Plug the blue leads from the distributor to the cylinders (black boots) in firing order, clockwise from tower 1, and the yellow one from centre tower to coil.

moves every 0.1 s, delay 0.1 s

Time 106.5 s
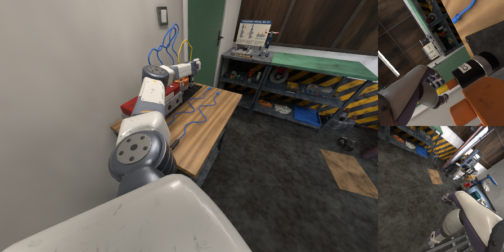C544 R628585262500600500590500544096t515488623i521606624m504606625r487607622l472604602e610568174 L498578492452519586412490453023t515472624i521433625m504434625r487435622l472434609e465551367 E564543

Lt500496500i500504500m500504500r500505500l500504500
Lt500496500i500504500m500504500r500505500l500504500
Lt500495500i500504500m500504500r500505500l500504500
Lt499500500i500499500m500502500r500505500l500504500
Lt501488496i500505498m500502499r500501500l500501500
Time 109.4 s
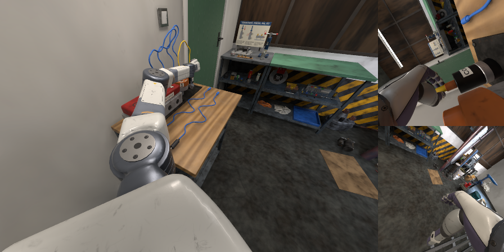C543 R628585262500600501590500544096t515488623i521606624m504606625r487607622l472604602e610569175 L498580493455525586412503453011t511464623i520438625m501438626r486442622l470442610e465553369 E564543

L501499501499500511500
L501498501499500509500
L501498500500500505500
hold
hold
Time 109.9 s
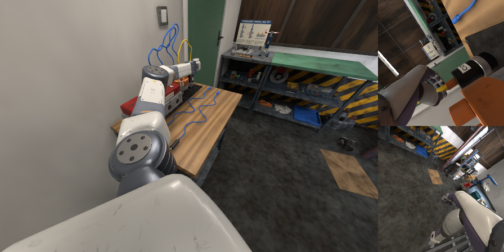C544 R628585262500600500590500544096t515488623i521606624m504606625r487607622l472604602e610568174 L498578492452520585412490453010t515464624i520438626m502440626r487445621l473445609e464551367 E564543

L500500500500500500500t507453472l500501500
Lt505465482i500520492m502509495r501500499l499496501
Lt501492497i500503498m501498498r500491500l499488501
L500501500500500500500t500512500i500492499m501489499r500488500l500486501
Lt500515501i499490500m501489500r500485500l500486500
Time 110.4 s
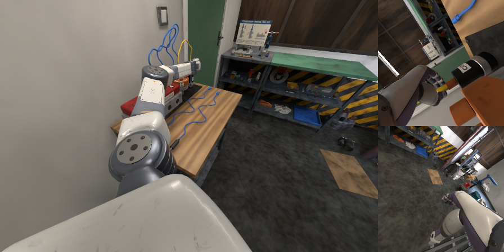C544 R628585262500600500590500544096t515488623i521606624m504606625r487607622l472604602e610568174 L498578492452520585412490453013t515465624i521436625m503437625r487440621l472438610e464551367 E564543

L501500499t500516500i500490500m501490500
L505498491t500507500i500496500m501497500l500494499
L509495482
L511494476500501499500t500499500i500501500
L511495472500502499500
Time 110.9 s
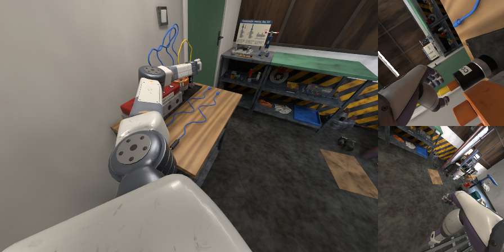C544 R628585262500600500590500544096t515488623i521606624m504606625r487607622l472604602e610568174 L501577487452520585412490453037t515480624i521427625m504428625r487428621l472425609e458551366 E564543

L509499465499506498500i500501500
L507503458498509497500
L505506452498512496500
L505506447498514496500e455516477
L505507446498514496500e458519476
